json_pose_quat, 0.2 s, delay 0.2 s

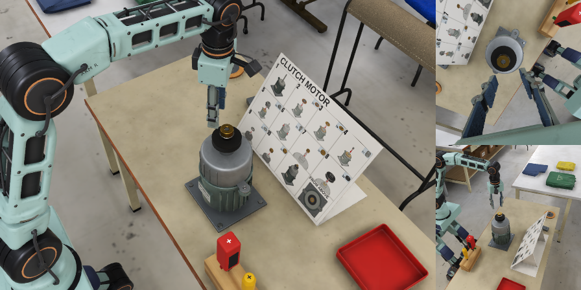R 515 74 370, -1 0 -100, -72 -69 1, 51. Base. Camera 141 -516 1130, 33 52 -79, 84 -54 0
{"arm": {"position": [0.515, 0.074, 0.370], "rotation": [0.000, 0.920, -0.393, -0.006], "gripper": 0.051}, "base": [0.000, 0.000, 0.000]}

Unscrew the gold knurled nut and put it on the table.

{"arm": {"position": [0.536, 0.062, 0.361], "rotation": [-0.001, 0.856, -0.517, -0.002]}}
